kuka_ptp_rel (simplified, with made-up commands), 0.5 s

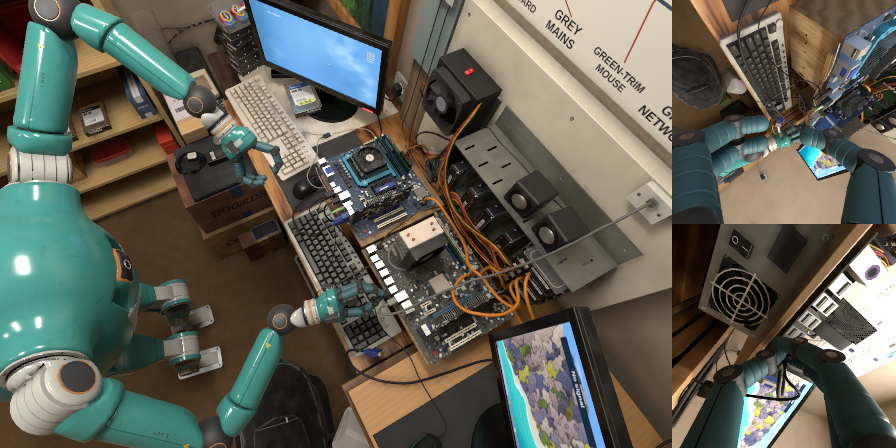R joints 52 42 -25 104 -37 -50 36, 706 -248 940, 99 -11 12, -2 63 77, 0, tips 0 -5 144, 12 -4 142, -12 11 147. L joints 167 74 -147 117 164 -12 171, 553 107 1002, 43 -64 -63, 81 -4 59, 30, tips 0 24 130, 12 -23 131, -12 -23 131. Torso joints 382. Base. Camera 530 -395 1776, 16 38 -91, 94 -34 2

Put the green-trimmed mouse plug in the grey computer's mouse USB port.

R: PTP_REL {A1 -0.05, A2 0.03, A3 0.01, A4 0.09, A5 0.02, A6 -0.04, A7 -0.03}
R: GRIP(19.4)
R: SET_thumb({thumb_x 0.0, thumb_y -17.7, thumb_z 2.8})
R: SET_index({index_x 0.0, index_y 22.5, index_z 4.9})
R: SET_middle({middle_x 0.0, middle_y 14.5, middle_z 0.6})
